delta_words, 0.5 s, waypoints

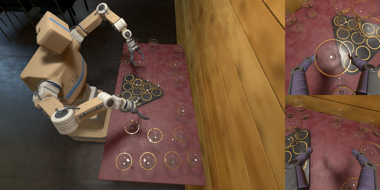R 20 845 441, 69 70 17, 24 0 -97, 108, tips 0 -63 146, 0 62 147. L -25 849 889, 39 85 -36, -67 -1 -75, 83, tips 0 51 146, 0 -48 147. Base. Camera 1009, 0 84 55, 100 0 0

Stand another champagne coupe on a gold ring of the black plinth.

R right 43 down 22 near 116 tipnear 1 ccw 2 tipleft 3 open 1t500499500i500501500 L left 10 down 11 near 73 cw 8 close 15t500486499i500520498 B500500500
